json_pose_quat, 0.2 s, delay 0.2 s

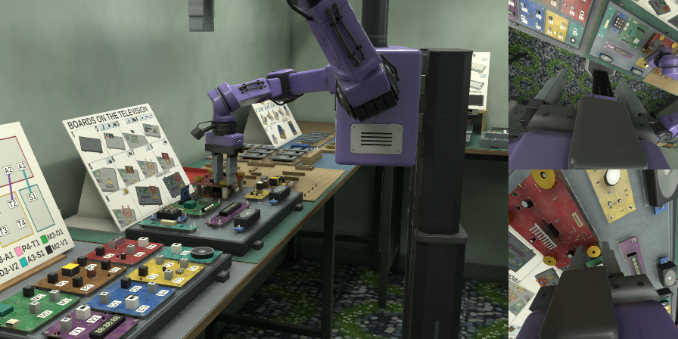R 417 -120 894, 0 0 -100, -86 51 0, 33. L 407 196 1287, 0 0 -100, 0 -100 0, 94. Base. Camera 133 1513 1275, 12 -97 -21, -99 -13 1
{"right": {"position": [0.417, -0.120, 0.894], "rotation": [0.002, 0.497, -0.868, -0.001], "gripper": 0.033}, "left": {"position": [0.407, 0.196, 1.287], "rotation": [0.000, -1.000, 0.000, 0.000], "gripper": 0.094}, "base": [0.000, 0.000, 0.000]}

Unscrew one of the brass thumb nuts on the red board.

{"right": {"position": [0.417, -0.119, 0.894], "rotation": [0.001, -0.039, -0.999, -0.001]}}
